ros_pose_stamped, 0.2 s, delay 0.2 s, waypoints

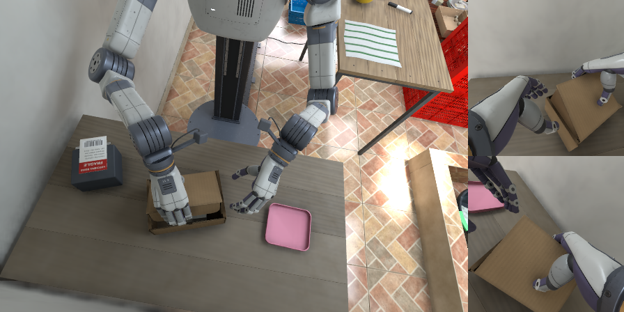R 650 -33 917, -9 4 -100, 89 44 -6, 78, tips 13 0 124, 21 93 125, 4 94 125, -13 94 121, -28 95 107. L 607 103 940, 15 -63 -76, -99 -14 -7, 70, tips 15 -4 124, 21 -89 126, 4 -90 125, -13 -90 122, -27 -90 109. Base. Camera 819 74 1583, -44 1 -90, -16 98 9
right_pose: {position: {x: 0.6501, y: -0.0328, z: 0.9171}, orientation: {x: -0.528, y: -0.848, z: 0.008, w: 0.047}}
right_gripper: {position: 0.0780}
right_thumb: {thumb_x: 0.0134, thumb_y: 0.0004, thumb_z: 0.1242}
right_index: {index_x: 0.0210, index_y: 0.0931, index_z: 0.1253}
right_middle: {middle_x: 0.0042, middle_y: 0.0937, middle_z: 0.1252}
right_ring: {ring_x: -0.0128, ring_y: 0.0938, ring_z: 0.1214}
right_little: {little_x: -0.0277, little_y: 0.0950, little_z: 0.1070}
left_pose: {position: {x: 0.6066, y: 0.1028, z: 0.9401}, orientation: {x: 0.699, y: -0.625, z: 0.283, w: 0.200}}
left_gripper: {position: 0.0701}
left_thumb: {thumb_x: 0.0150, thumb_y: -0.0043, thumb_z: 0.1244}
left_index: {index_x: 0.0208, index_y: -0.0892, index_z: 0.1256}
left_middle: {middle_x: 0.0039, middle_y: -0.0897, middle_z: 0.1252}
left_ring: {ring_x: -0.0128, ring_y: -0.0899, ring_z: 0.1219}
left_little: {little_x: -0.0270, little_y: -0.0905, little_z: 0.1087}
base: {forward: 0.0000, left: 0.0000, turn_left: 0.000}

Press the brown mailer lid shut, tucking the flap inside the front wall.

right_pose: {position: {x: 0.6529, y: -0.0333, z: 0.9057}, orientation: {x: -0.530, y: -0.847, z: -0.001, w: 0.040}}
right_gripper: {position: 0.0635}
right_thumb: {thumb_x: 0.0159, thumb_y: 0.0181, thumb_z: 0.1252}
right_index: {index_x: 0.0209, index_y: 0.0889, index_z: 0.1257}
right_middle: {middle_x: 0.0042, middle_y: 0.0929, middle_z: 0.1252}
right_ring: {ring_x: -0.0127, ring_y: 0.0936, ring_z: 0.1214}
right_little: {little_x: -0.0279, little_y: 0.0953, little_z: 0.1074}
left_pose: {position: {x: 0.6143, y: 0.1020, z: 0.9505}, orientation: {x: 0.693, y: -0.634, z: 0.281, w: 0.196}}
left_gripper: {position: 0.0703}
left_thumb: {thumb_x: 0.0157, thumb_y: -0.0052, thumb_z: 0.1244}
left_index: {index_x: 0.0209, index_y: -0.0895, index_z: 0.1256}
left_middle: {middle_x: 0.0049, middle_y: -0.0901, middle_z: 0.1257}
left_ring: {ring_x: -0.0131, ring_y: -0.0898, ring_z: 0.1219}
left_little: {little_x: -0.0275, little_y: -0.0909, little_z: 0.1086}
base: {forward: -0.0003, left: 0.0000, turn_left: 0.000}
